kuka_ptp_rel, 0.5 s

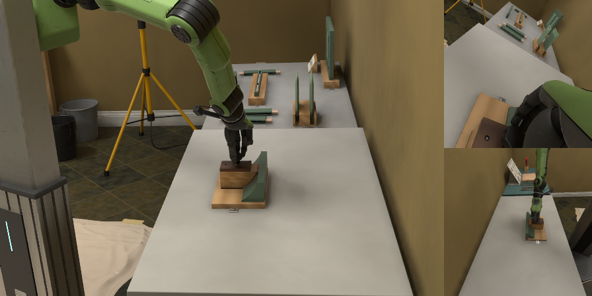R joints -56 78 103 -5 67, 291 -434 106, -1 -1 -100, 97 22 -1, 36, tips 15 21 124, 23 72 125, 7 73 125, -10 40 65. Torso joints 894. Base. Camera -1076 -1287 771, 78 51 -37, 53 -84 -5

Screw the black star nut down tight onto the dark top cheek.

PTP_REL {A1 -0.08, A2 0.24, A3 -0.96, A4 2.55, A5 -1.96}
GRIP(34.5)
SET_thumb({thumb_x 0.1, thumb_y 1.9, thumb_z 0.0})
SET_index({index_x 0.0, index_y -2.5, index_z 0.0})
SET_middle({middle_x 0.0, middle_y -2.0, middle_z 0.0})
SET_ring({ring_x 0.0, ring_y 0.2, ring_z 1.2})
